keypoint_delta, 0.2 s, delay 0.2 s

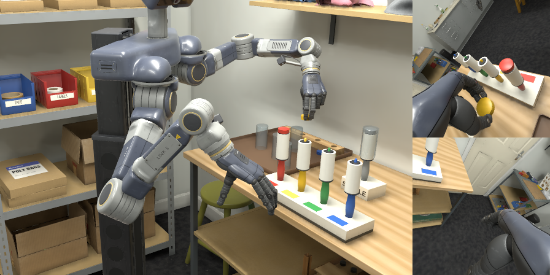R 95 515 978, 0 100 0, 98 0 -19, 96, tips 15 -12 123, 21 106 124, 4 106 125, -13 107 122, -28 104 102. L 349 476 1554, 0 100 0, 0 0 100, 30, tips 15 -22 124, 23 -68 125, 6 -67 125, -10 -42 56, -22 -42 51. Base. Camera 731, 0 34 94, 100 -1 0

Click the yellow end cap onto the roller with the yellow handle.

R500500500500500500500500500 L479475405506501484496501514t502471491i499513496m499515494r500500500l501501501 B500500500
